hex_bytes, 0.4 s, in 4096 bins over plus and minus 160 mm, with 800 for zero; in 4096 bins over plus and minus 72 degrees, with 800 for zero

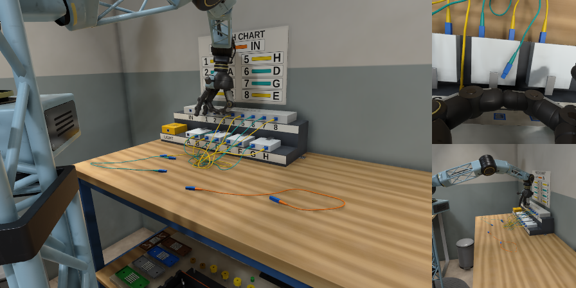R 2 197 1137, -10 99 -6, -81 -5 59, 0, tips 0 -12 155, 30 93 177, 0 7 157, -30 96 175. Base. Camera 347, -1 28 96, 100 4 0

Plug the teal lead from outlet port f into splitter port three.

90E89488D81B79F850DF380076281F8009307678008D583680092076B800800800
